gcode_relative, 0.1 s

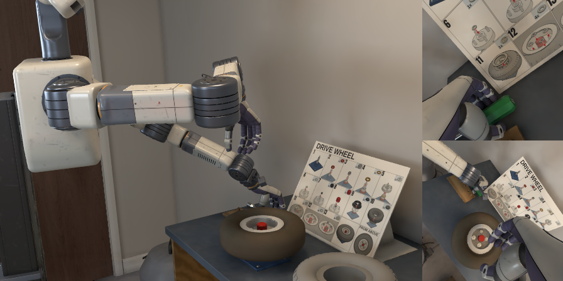R 502 -69 1192, -29 -18 -94, 80 49 -34, 39, tips 15 19 125, 21 74 126, 4 74 126, -12 74 122, -28 76 109. L 701 189 858, 0 0 -100, -98 -21 0, 42, tips 15 -19 124, 21 -76 125, 4 -76 125, -12 -77 122, -27 -78 109. Base. Camera 86 -1429 1562, 24 94 -24, 96 -26 -6

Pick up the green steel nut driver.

T1 G91 G1 X0.0 Y0.0 Z0.0 A0.0 B0.0 C0.0 S39.6
T2 G91 G1 X0.4 Y-0.1 Z0.6 A0.0 B0.0 C0.0 S34.5
T2 M100 (thumb) 0.1 -7.3 -0.1
T2 M100 (index) 0.0 6.1 0.0
T2 M100 (middle) 0.0 6.2 0.0
T2 M100 (ring) 0.0 5.8 0.0
T2 M100 (little) 0.0 7.0 0.0
